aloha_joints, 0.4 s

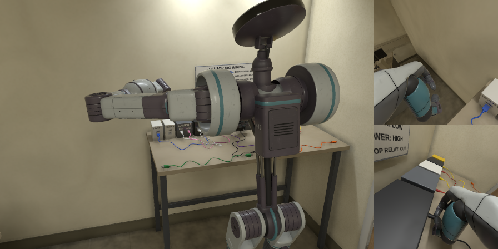R joints 74 26 -73 61 33 -100 131, 849 -296 41, 17 -2 -99, -9 -100 0, 0, tips 21 47 134, 27 66 137, 9 55 79. L joints 87 58 -83 106 43 -97 125, 723 383 219, 25 -7 -97, -28 -96 -1, 4, tips 24 -41 133, 27 -76 136, 8 -54 93. Torso joints 556. Base. Camera -950 515 817, 91 -21 -36, -23 -97 -2
[1.512, 1.006, -1.449, 1.849, 0.751, -1.685, 2.181, 0.04, 0.024, -0.041, 0.133, 0.027, -0.076, 0.136, 0.008, -0.054, 0.093, 1.291, 0.450, -1.281, 1.069, 0.579, -1.745, 2.282, 0.00, 0.021, 0.047, 0.134, 0.027, 0.066, 0.137, 0.009, 0.055, 0.079, 0.556, 0.000, 0.000, 0.000]

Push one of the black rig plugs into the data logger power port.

[1.500, 1.004, -1.451, 1.887, 0.737, -1.671, 2.171, 0.08, 0.024, -0.037, 0.133, 0.026, -0.080, 0.135, 0.008, -0.055, 0.093, 1.291, 0.448, -1.280, 1.067, 0.578, -1.742, 2.281, 0.00, 0.025, 0.051, 0.131, 0.028, 0.063, 0.133, 0.009, 0.055, 0.082, 0.556, 0.000, 0.000, 0.000]
